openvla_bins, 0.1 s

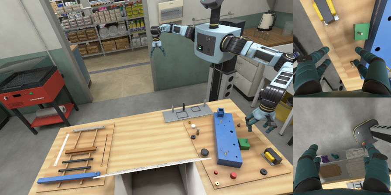R 107 -405 1403, 15 79 60, 98 -4 -18, 112, tips 19 -66 131, 19 66 131, -19 66 131, -19 -66 131. L 578 157 771, 14 79 60, -96 -3 26, 60, tips 19 38 131, 19 -38 131, -19 -38 131, -19 38 131. Base. Camera 770, -14 -79 -60

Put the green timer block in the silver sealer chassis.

128 128 128 128 128 128 255 128 128 128 128 128 128 128 128 128 128 128 128 125 129 126 131 144 140 139 128 128 128 128 128 128 128 128 128 128 128 128 128 128 128
